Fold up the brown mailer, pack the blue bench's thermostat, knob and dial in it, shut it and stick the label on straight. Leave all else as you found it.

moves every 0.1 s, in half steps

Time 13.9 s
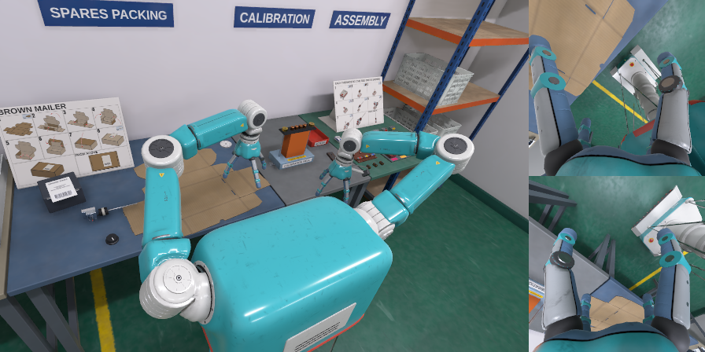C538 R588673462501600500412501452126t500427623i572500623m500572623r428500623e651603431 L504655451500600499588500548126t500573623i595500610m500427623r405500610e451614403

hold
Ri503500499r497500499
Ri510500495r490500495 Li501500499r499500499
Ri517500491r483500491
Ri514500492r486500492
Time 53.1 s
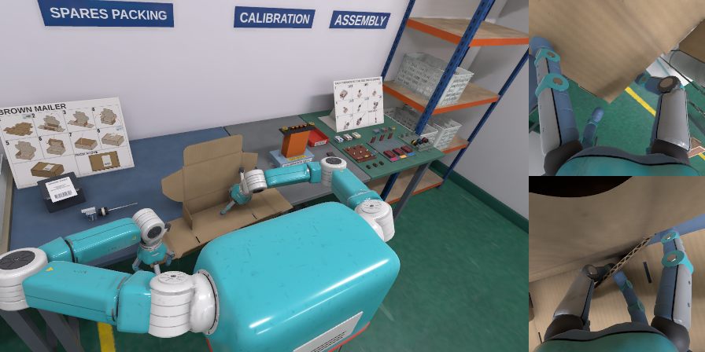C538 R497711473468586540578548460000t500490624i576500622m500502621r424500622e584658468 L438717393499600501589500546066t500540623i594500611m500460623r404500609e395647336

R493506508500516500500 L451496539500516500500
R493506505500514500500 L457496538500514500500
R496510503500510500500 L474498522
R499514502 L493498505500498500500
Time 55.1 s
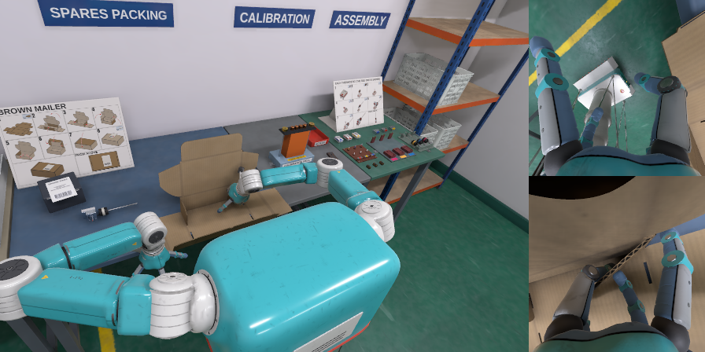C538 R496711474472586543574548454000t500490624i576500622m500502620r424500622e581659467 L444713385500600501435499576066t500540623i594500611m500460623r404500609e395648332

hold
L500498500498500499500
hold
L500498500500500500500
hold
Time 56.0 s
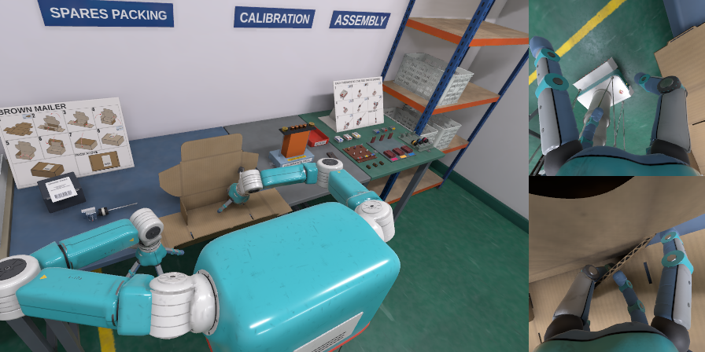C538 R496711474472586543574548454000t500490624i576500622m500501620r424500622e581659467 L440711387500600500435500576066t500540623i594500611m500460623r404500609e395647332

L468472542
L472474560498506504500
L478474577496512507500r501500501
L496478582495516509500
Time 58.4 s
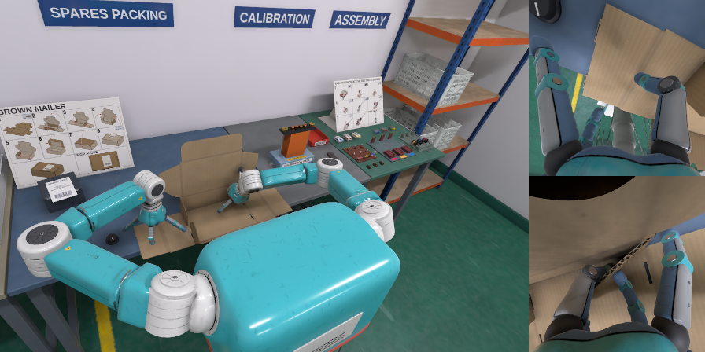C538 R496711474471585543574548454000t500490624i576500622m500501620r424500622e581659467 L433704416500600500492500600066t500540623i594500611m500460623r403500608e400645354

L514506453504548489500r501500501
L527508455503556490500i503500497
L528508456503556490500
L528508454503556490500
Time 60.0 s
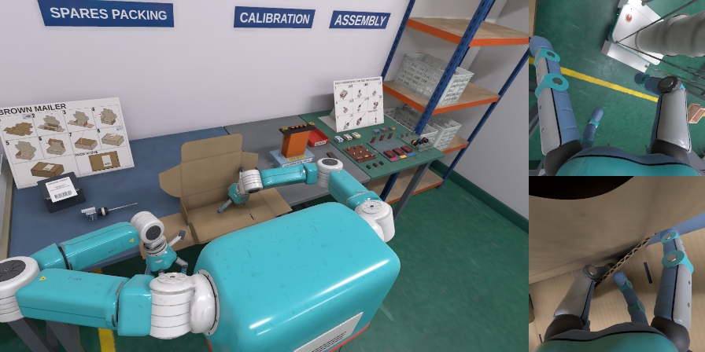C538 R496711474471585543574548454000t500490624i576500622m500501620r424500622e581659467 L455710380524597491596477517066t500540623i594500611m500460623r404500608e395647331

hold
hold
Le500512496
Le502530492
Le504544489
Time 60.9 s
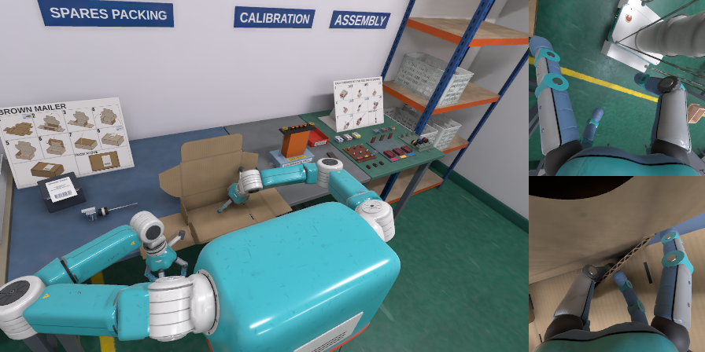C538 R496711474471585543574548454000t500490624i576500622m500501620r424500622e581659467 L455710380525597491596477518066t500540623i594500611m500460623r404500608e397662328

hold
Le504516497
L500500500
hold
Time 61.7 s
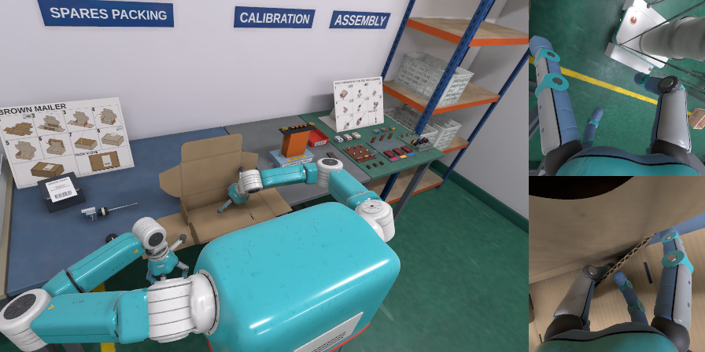C538 R496711474472585543574548454000t500490624i576500622m500501620r424500622e581659467 L456717381522598497596479518066t500540623i594500611m500460623r404500608e400670326

L505592516530494516500
L497574546533494518500
L491540570533494518500
L493488551527494513500
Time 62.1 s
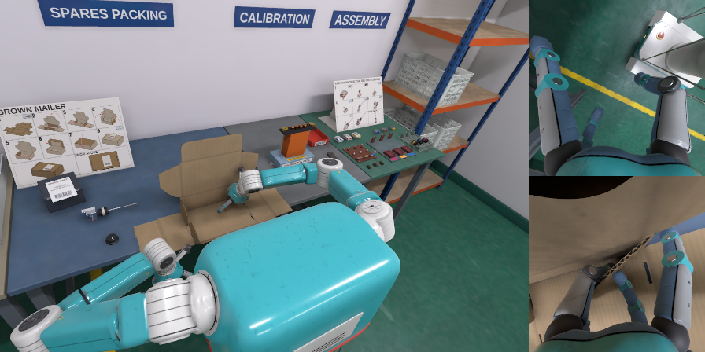C538 R496711474471585543574548454000t500490624i576500622m500501620r424500622e581659467 L455732390509598520597487519066t500540623i594500611m500460623r404500608e405681324

L498448517521496503500
L504444505515500497500i504500496
L510456508513502493500i503500497
L508460515511510488500i505500496
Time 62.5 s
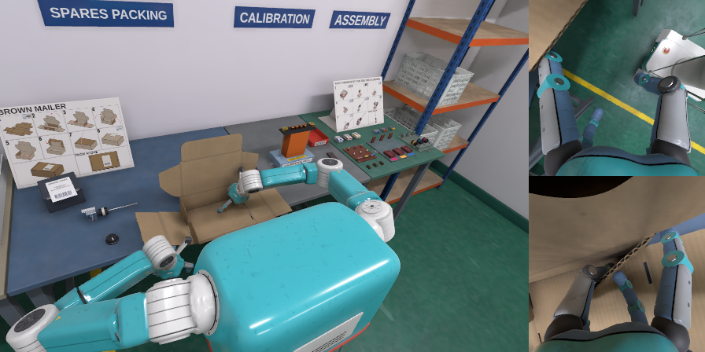C538 R496711474472585543574548454000t500490624i576500622m500501620r424500622e581659467 L456723394509594533597484518066t500540623i592500612m500460623r404500608e403678322

L505462516510518485500
L500466516511526481500i506500494
L498470512512532474500i506500494
L496474511510530474500i506500494
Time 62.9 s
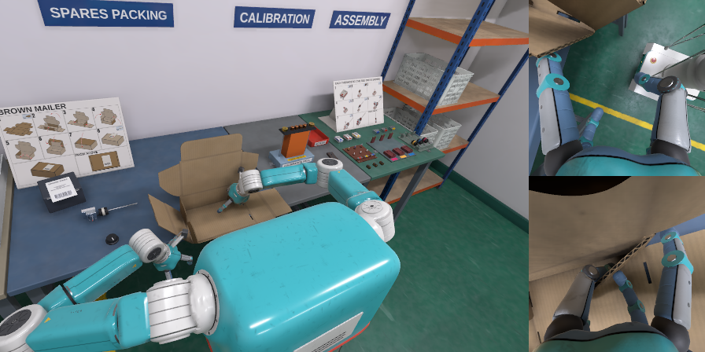C538 R496711474472585543574548454000t500490624i576500622m500501620r424500622e581659467 L457716397530588536595468499066t500540623i592500612m500460623r404500608e400670318

L497480510510524478500i507500493
L500484509508522481500i508500492
L500484509508522481500i508500492
L498482517509520480500i508500492
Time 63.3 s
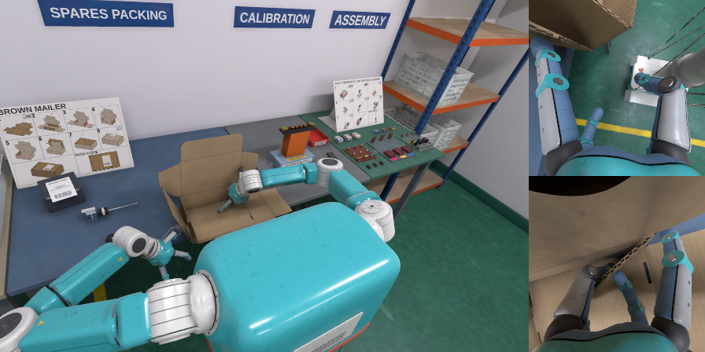C538 R496711474472585543574548454000t500490624i576500622m500501620r424500622e581659467 L457711399550580535587454481066t500540623i594500611m500460623r404500608e399667315

L498482524509518480500i507500492
L499484527509518480500i506500492
L496482532511518481500i506500493
L484482559511516481500i505500493
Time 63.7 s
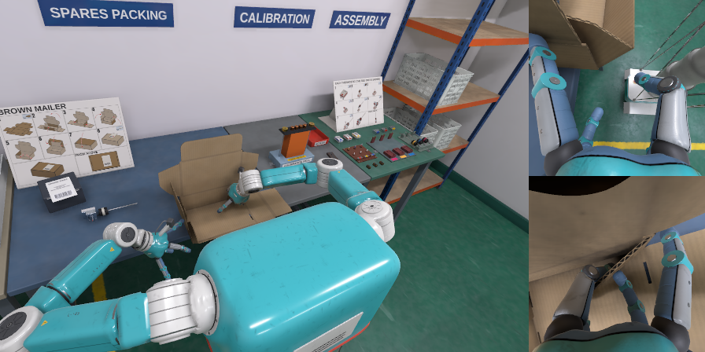C538 R496711474472585543574548454000t500490624i576500622m500501620r424500622e581659467 L456708405566568533575443466066t500540623i597500608m500460623r404500608e400671318

L471486587509512480500i503500495
L464490594505502482500i503500495
L466492584501494489500i503500495
L484490550496484491500i503500495
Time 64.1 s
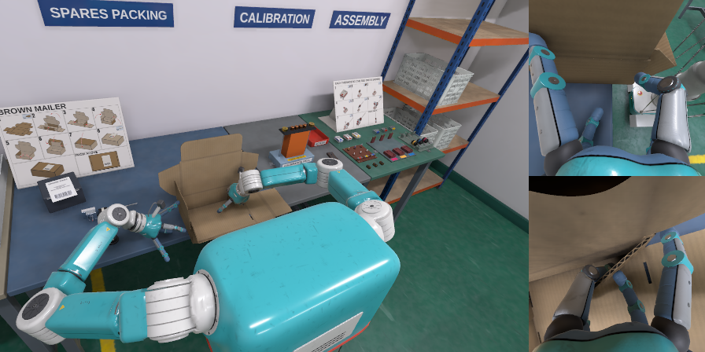C538 R496711474472585543574548454000t500490624i576500622m500501620r424500622e581659467 L449705424575557534566436462066t500540623i597500607m500460623r404500608e404677334

L504490518491476491500i504500494
L512490502490474490500i504500494
L512488500488472489500i504500493
L509486496490470490500i501500499
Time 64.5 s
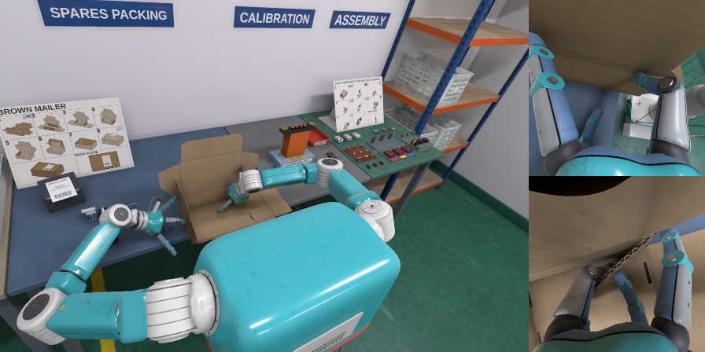C538 R496711474472585543574548454000t500490624i576500622m500501620r424500622e581659467 L451703426572554543567428480065t500539623i598500606m500460623r404500608e403677331

L505486491491470491500i499500501
L503486490492468489500i498500502
L503488490492468489500t500502501
L503486490495468488500t500503501
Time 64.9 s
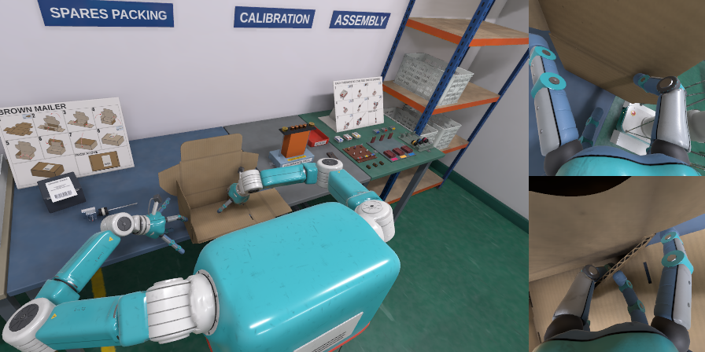C538 R496711474472586543574548454000t500490624i576500622m500501620r424500622e581659467 L451700424564552556563422500065t500538623i596500609m500460623r404500608e402674324

L505486491496468486500
L505486491497468485500
L508490489499470486500t500503500
L519510474502470492500
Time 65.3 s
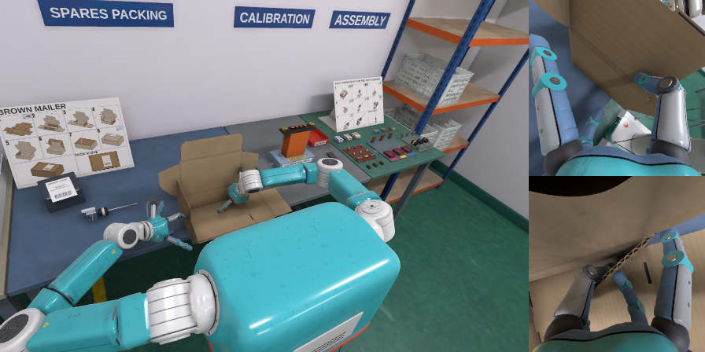C538 R496711474472586543574548454000t500490624i576500622m500501620r424500622e581659467 L452698422554548570553417516066t500540623i595500609m500460623r404500608e401672317

L532526463506474497500
L538520475505480498500
L534504500504484497500
L511496531502482496500
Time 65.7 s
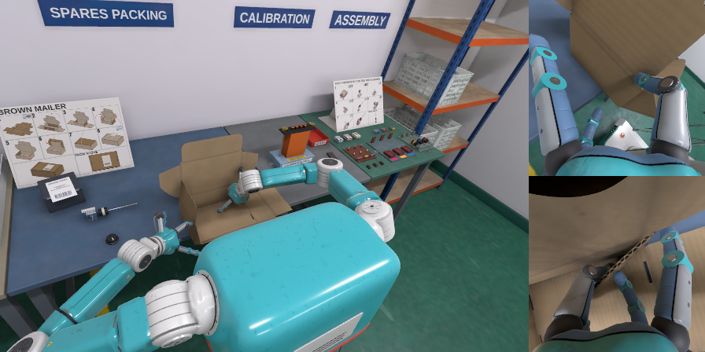C538 R496711474472586543574548454000t500490624i576500622m500501620r424500622e581659467 L459701417543543579548415521065t500539623i595500609m500460623r404500608e407682309

L491492550502480496500
L490494540501486498500
L497500519500494500500
Lt500506502
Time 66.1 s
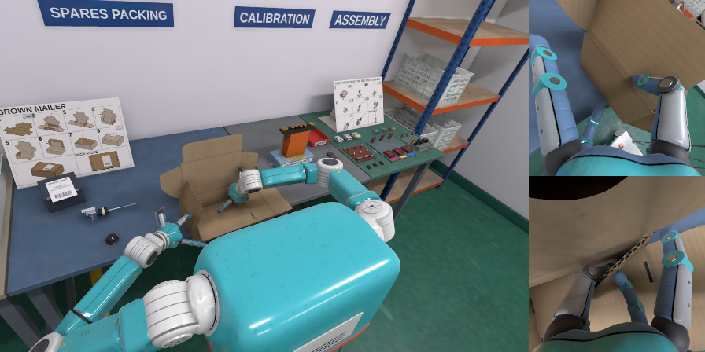C538 R496711474472585543574548454000t500490624i576500622m500501620r424500622e581659467 L457700424536541584543413524063t500537622i595500609m500460623r403500608e411689313

Lt500506502
L501500510t500506502
L498490529501494503500t500506501
L495480547503490504500t500507501
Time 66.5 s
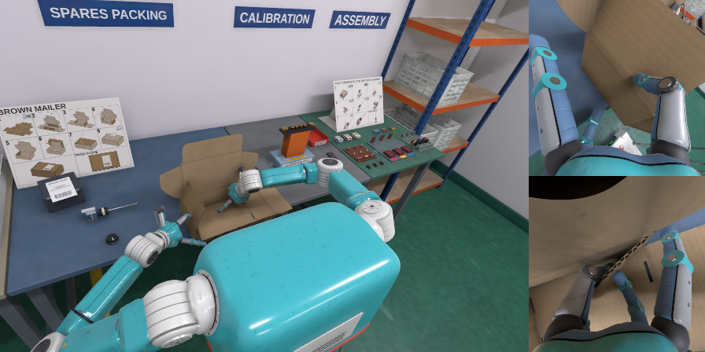C538 R496711474472586543574548454000t500490624i576500622m500501620r424500622e581659467 L457699425534540585543413523064t500538623i595500609m500460623r403500608e412690315

L510480549503492504500
L528488540499494506500
L530494528489496519500
L523498517480498532500
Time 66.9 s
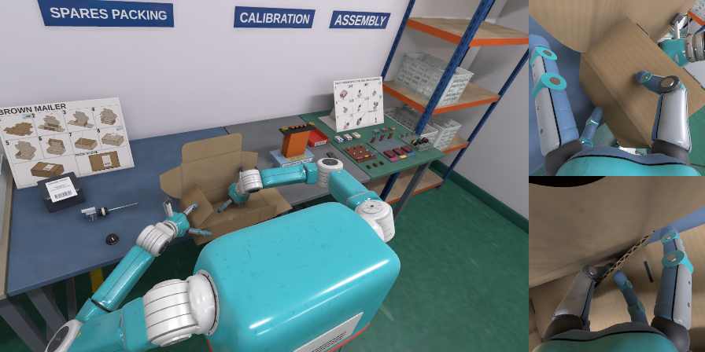C538 R496711474472586543574548454000t500490624i576500622m500501620r424500622e581659467 L460696433528543586548416526070t500543624i595500609m500460623r402500607e416695325

L516502513476498539500t500501500
L512506511474498543500t500499500
L512508511474500543500t500498500
L510512510473502542500t500498500
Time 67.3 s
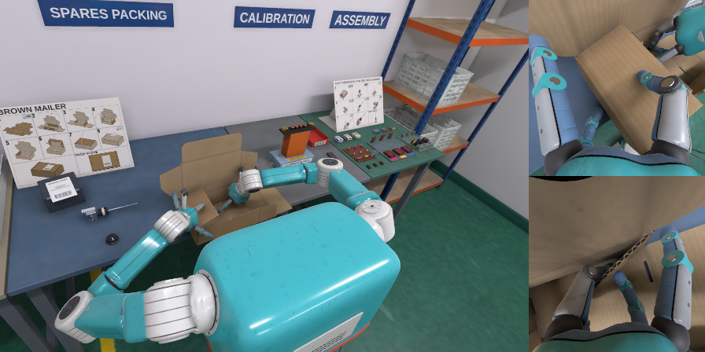C538 R496711474472586543574548454000t500490624i576500622m500501620r424500622e581659467 L463697434512562577569439539069t500543624i595500609m500460623r403500607e415691342

L510514510471502541500t500498500r502500501
L509514509471502541500t500498499
L507516508471502541500t500498499r501500500
L508516507469502540500r501500500e513450580
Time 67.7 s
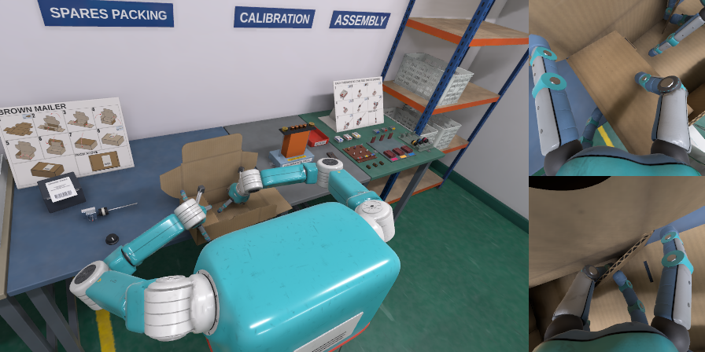C538 R496711474472586543574548454000t500490624i576500622m500501620r424500622e581659467 L465700436492577563583470546066t500540623i595500609m500460623r405500609e417684359

L507516504470502538500t500499500e509432580
L504514502470498534500t500500501m500504500r499500500e510428574
L498510499478486511500m500508500e505442549
L495504497487476486500t500494499i500500499m500510498r499500500e492458519
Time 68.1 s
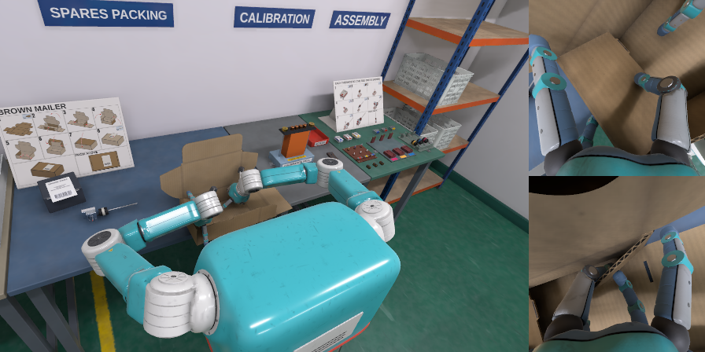C538 R496711474472586543574548454000t500490624i576500622m500501620r424500622e581658467 L465703435474585547585497552063t500540623i595500609m500463623r403500607e418670373

L492504493489470474500t500494499i499500501r504500504e488476500
L490506492489466471500t500491498i499500501m500507498r504500503e491500491
L491506491488468468500t500491499m500505499e494514485
R502518496500500500500 L492510489486470467500r502500502
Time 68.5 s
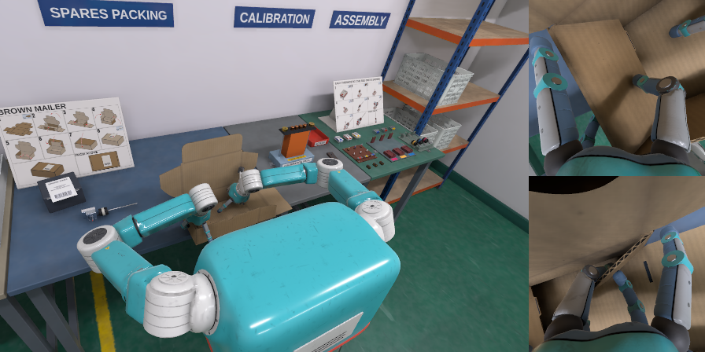C538 R496711474472586543574548454000t500490624i576500622m500501620r424500622e581659467 L464705433484592534569486571051t500536622i594500611m500471621r407500611e416669372

L492514489483478468500t500493499m500504500
L495518488481486472500t500493499i499500500m500504500
L501522482480490478500t500493499
L504524480477492483500t500493499m500503499
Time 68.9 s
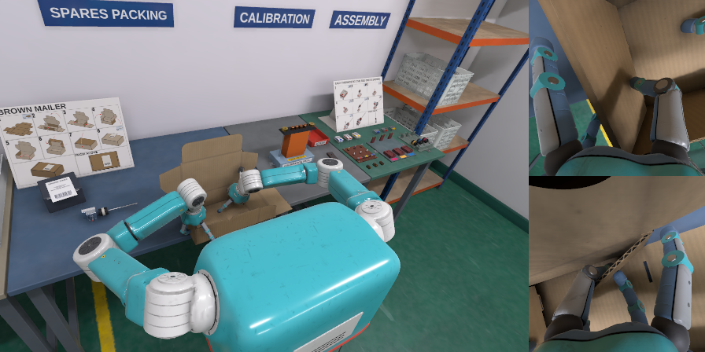C538 R496711474471585543574548454000t500490624i576500622m500501620r424500622e581659467 L464708430500598521556483581042t500531622i592500612m500475621r406500611e416673368

L508526481477496488500t500494499i498500501m500503499
L506518489485500494500t500494499m500504499
Lt500494499m500505499r501500501
Lt500493499i499500501m500506499r502500502
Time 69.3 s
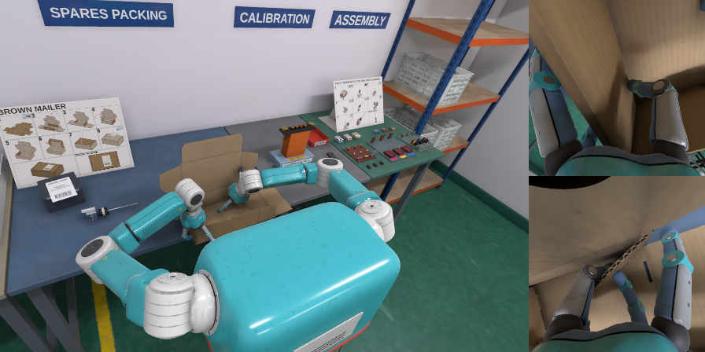C538 R496711474471585543574548454000t500490624i576500622m500501620r424500622e581659467 L466712427505599510553489584035t500527622i591500612m500478620r406500611e417674369

R500496500 L500498500500500500500t500492498i498500502m500508498r503500502
Lt500492498i497500502m500509497r504500503
Lt500492497i496500503m500511496
Lt500492497i495500503m500512495r505500504
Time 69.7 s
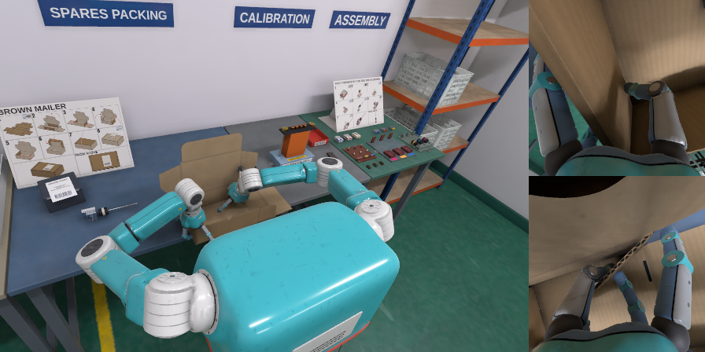C538 R496710474472586543575547453000t500491624i576500622m500502621r424500622e581658467 L465712427505599509553489584027t500521621i588500614m500481621r410500614e417674369

Lt500493497i496500503m500514494r506500504
Lt500494498i495500503m500514494
Lt500499500i495500503m500509497
Lt500502502i494500503m500505499r504500503
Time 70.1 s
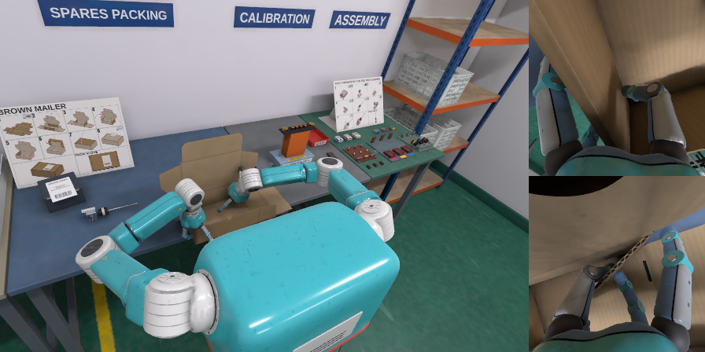C538 R496710475472586543575547453000t500491624i576500622m500502621r424500622e581658467 L465712427505599509553490584021t500517620i583500618m500483620r415500617e417674369

Lm500507498r504500502
R500512496 L504502497498500499500t500493497i499500501m500518490r502500501
R501524494503500504500 L504508493496502498500t500489494m500522487r498500499
R502526492 L503508495t500486493m500523486r499500499
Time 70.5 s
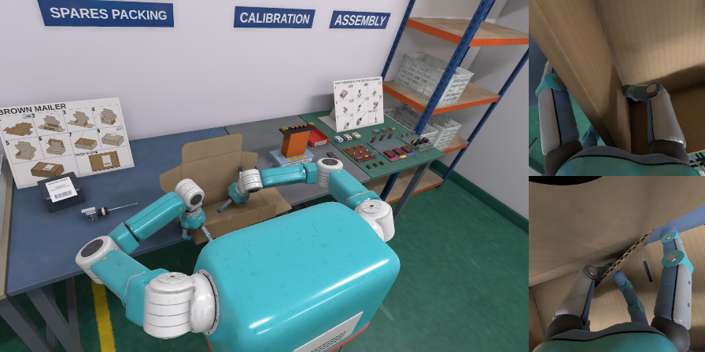C538 R496711475471585544574549454000t500490624i576500622m500501620r424500622e581659467 L465713426505600508554491584016t500515620i581500619m500486619r417500619e417674368

R502524492 Lt500490495i501500500
L504502502t500491496m500521488r499500499
Lt500491496m500522487r501500501
Lt500490495i499500500m500523485r503500501
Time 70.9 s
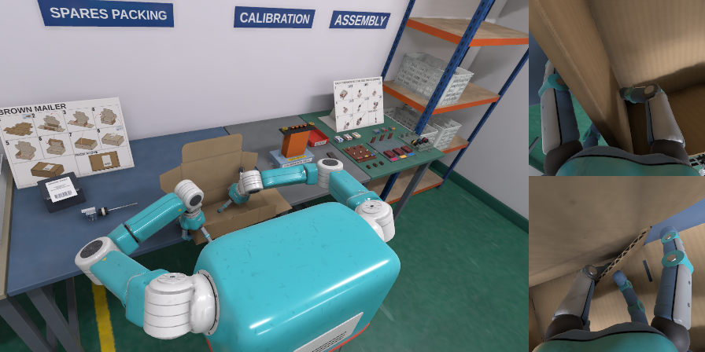C538 R496711475471585544574549454000t500490624i576500622m500501620r424500622e581659467 L465713425505600507554491584011t500512619i582500619m500488619r416500618e416674368

L504500505t500489494m500524484r503500502
L506496506t500487492
L506492506t500487492i498500501m500524484r502500501
L501492503m500526482r502500501
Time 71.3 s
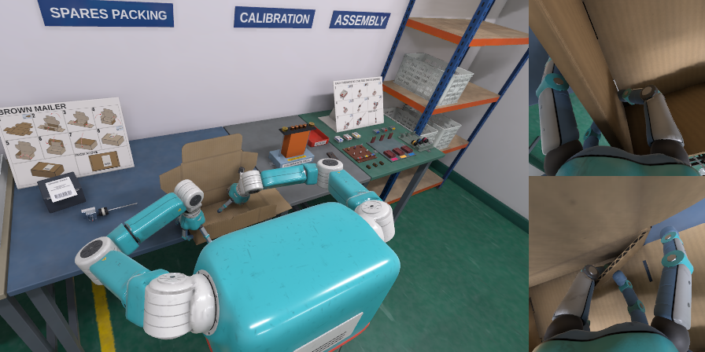C538 R496711475471585544574549454000t500490624i576500622m500501620r424500622e581659467 L465713425505600507554492584007t500509618i580500619m500489619r419500619e416674368

L494494499t500486491i497500501m500528480
L489494496t500484489i498500501m500529478r502500501
L485494494t500481487i498500501m500529477r503500501
L485496494t500480485i498500501m500529476
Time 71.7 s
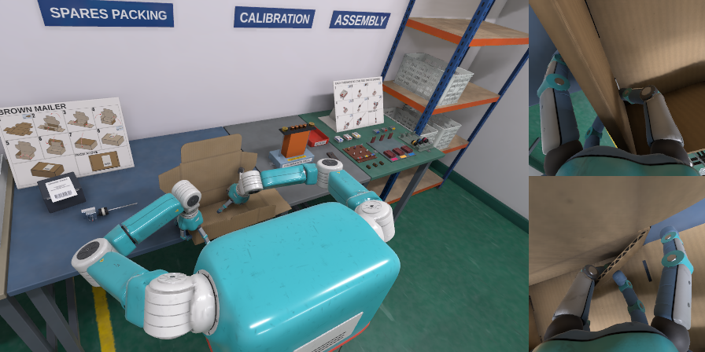C538 R495711474471585544574549454000t500490624i576500622m500501620r424500622e581659467 L463712424506600508554490583006t500511620i578500621m500492620r421500620e415674366

L487496495t500479484r503500501
L491496495
hold
hold
L498500499
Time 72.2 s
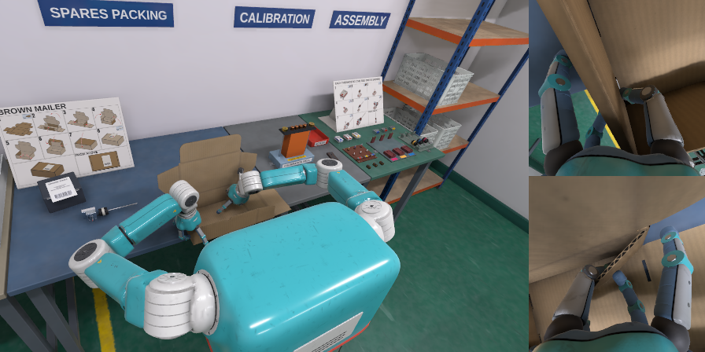C538 R495711473470585544574549454000t500490624i576500622m500501620r424500622e580659467 L462712424506599508555490583005t500511620i576500621m500493620r424500621e414674365

L502506501497498501500
L502512501493498508500
L502520501492498514500t500483488m500522483e511490522
L502520501494498511500t500494497m500508496
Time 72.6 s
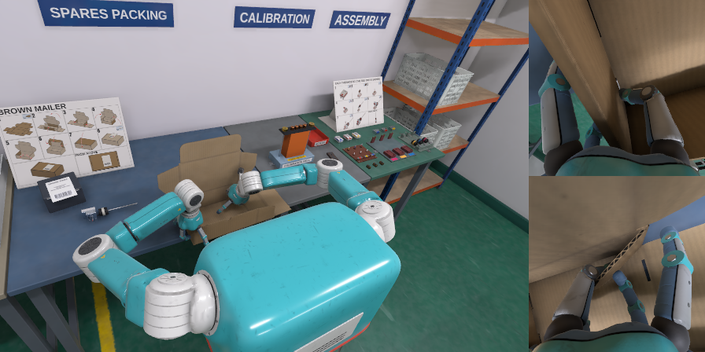C538 R495711473470585544574549454000t500490624i576500622m500501620r424500622e580659467 L463713424499600505555496584005t500510619i576500621m500492620r424500621e415672368

Lt500502501m500500501
Lt500504501m500499500
Lt500504501m500497500
Lt500503500
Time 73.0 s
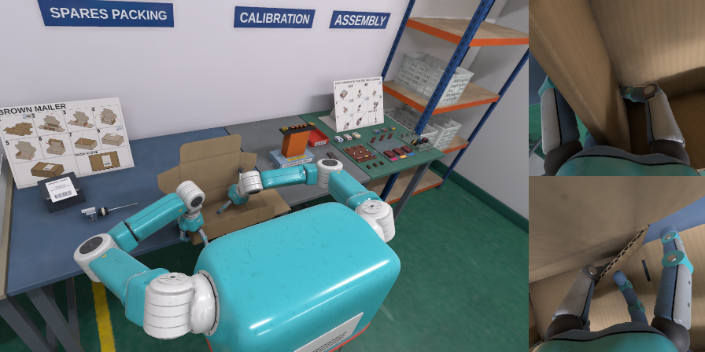C538 R495711473470585544574549454000t500490624i576500622m500501620r424500622e580659467 L463714424499600504554497584012t500515621i576500621m500490620r424500621e416672369

Lm500498500
hold
L498502499500502500500
L501484498506512494500
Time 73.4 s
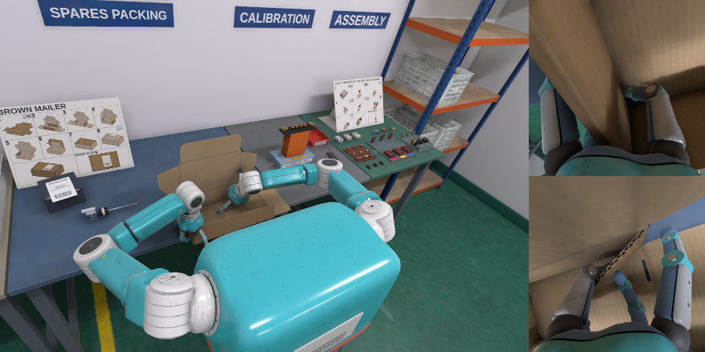C538 R495711473470585544574549454000t500490624i576500622m500501620r424500622e580659467 L463714424500600505556496583015t500517621i576500621m500488620r424500621e416672368

L501460498511520488500
L500436500506514494500e482464499
L501422503497504505500e487428527
L502414508492494510500t500498499e493398542
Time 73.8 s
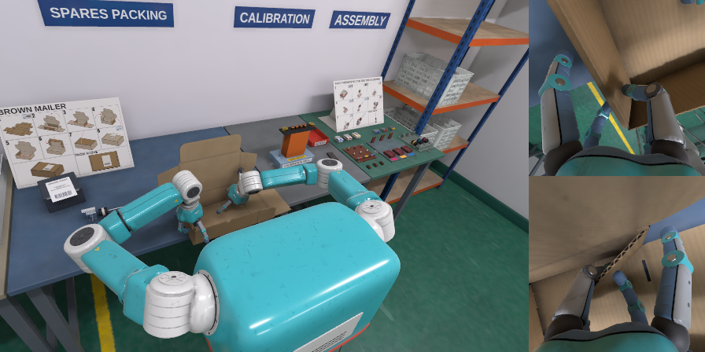C538 R495711473470585544574549454000t500490624i576500622m500501620r424500622e580659467 L463700424502600508562493578017t500518621i576500621m500487621r424500621e412664369

L500416512492482510500t500497499e498394538
L496438516496458503500m500502499e504430525
L494468519501436498500t500499500i506500497m500498500r494500497e504456514
L489488521502428496500t500502502i513500493m500495502r487500493e500472504
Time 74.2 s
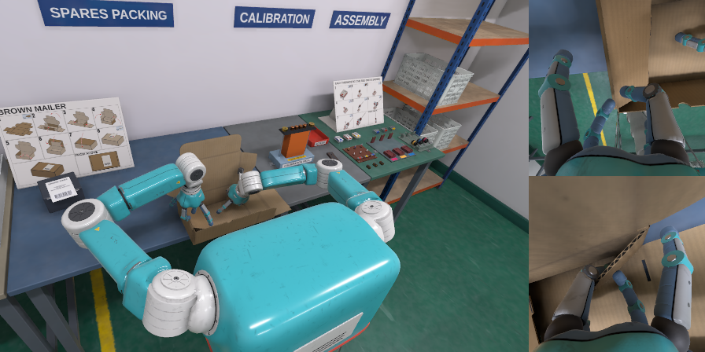C538 R495711473470585544574549454000t500490624i576500622m500501620r424500622e580659467 L462689428497600505530496595015t500515620i578500620m500487620r422500621e412647375

L487496525502428496500t500504502i514500492m500494502r486500492e501486503
L489502524502428496500t500504502i513500491m500495502r487500491
L489508519502428496500i509500493r490500493
L491514516502428496500i507500495m500498501
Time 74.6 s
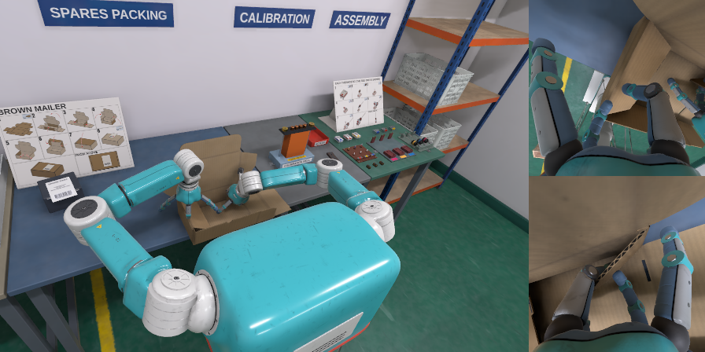C538 R495711473470585544574549454000t500490624i576500622m500501620r424500622e580659467 L459690432497600505476495597024t500519623i593500611m500482623r407500611e413646376

L493516512502434496500r496500497
L498520508502460496500r498500498
L500522504i501500499m500499500r499500499
L499528502t500501500
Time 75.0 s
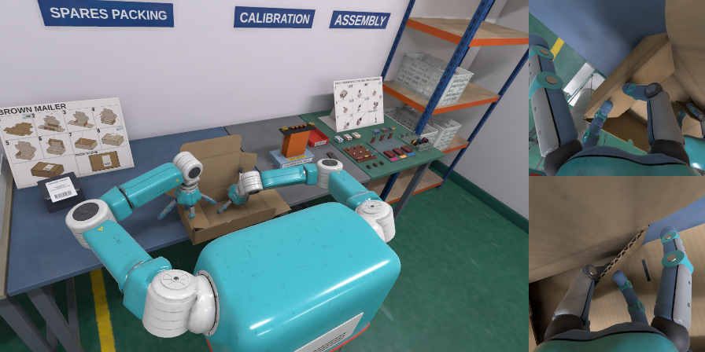C538 R495711473470585544574549454000t500490624i576500622m500501620r424500622e581659467 L459693433498600505453494588022t500519623i596500609m500484620r404500609e413648376

L499538502m500497502
L495536502t500500501m500495503
Lt500496499i498500502m500500501r502500501
L489524496t500491497i495500504m500506498r505500504
